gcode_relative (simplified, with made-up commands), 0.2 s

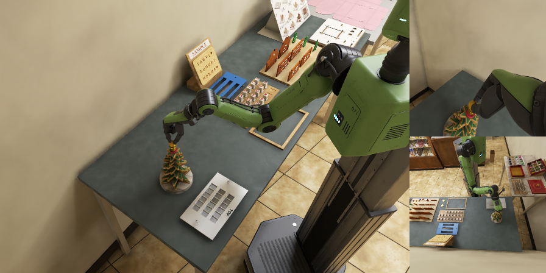R 577 -268 260, 18 18 -97, 75 -66 2, 0, tips 15 34 123, 16 53 125, 7 43 71, -10 40 63. Base. Camera 655 496 1159, -17 -63 -76, -97 25 1

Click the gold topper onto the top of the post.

G91 G1 X-0.4 Y-0.2 Z8.3 A0.1 B-0.3 C-0.4 S0.0
